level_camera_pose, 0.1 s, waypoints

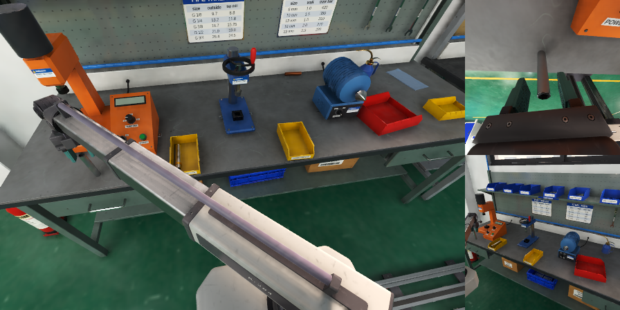R -542 586 498, 9 98 -19, 91 0 42, 50. Base. Camera 700, 0 76 65, 100 0 0
R365646375509598481591500542050 B500500500

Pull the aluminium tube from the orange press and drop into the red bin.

R365647374509598483591499542010
